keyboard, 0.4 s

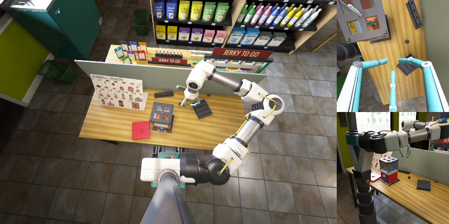R 132 802 373, 0 100 3, 78 -2 63, 38, tips 0 -25 199, 23 13 199, -22 13 199. Base. Camera 1125, 0 93 36, 100 0 0

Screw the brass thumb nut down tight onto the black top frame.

> d57 f56 w48 i3 q10 l1 index -2 -1 1 middle 1 -1 0
